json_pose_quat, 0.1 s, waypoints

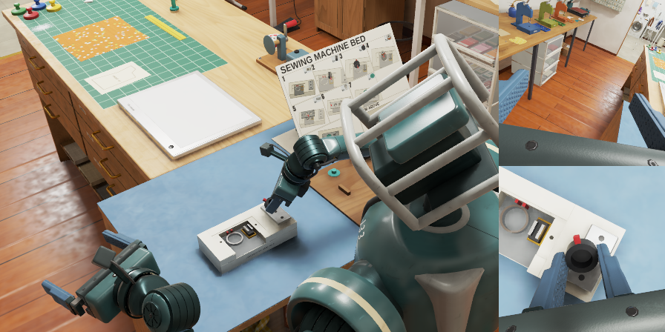R 499 -134 98, 48 10 -87, 40 -91 11, 33. L 398 415 405, 99 5 -17, 6 -100 7, 110. Base. Camera -286 704 1082, 57 -56 -60, -74 -67 -8
{"right": {"position": [0.499, -0.134, 0.098], "rotation": [0.003, 0.943, 0.214, 0.253], "gripper": 0.033}, "left": {"position": [0.398, 0.415, 0.405], "rotation": [0.008, 0.762, 0.046, 0.646], "gripper": 0.110}, "base": [0.000, 0.000, 0.000]}

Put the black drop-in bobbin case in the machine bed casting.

{"right": {"position": [0.505, -0.116, 0.096], "rotation": [-0.021, 0.959, 0.145, 0.242], "gripper": 0.000}, "left": {"position": [0.398, 0.415, 0.404]}}
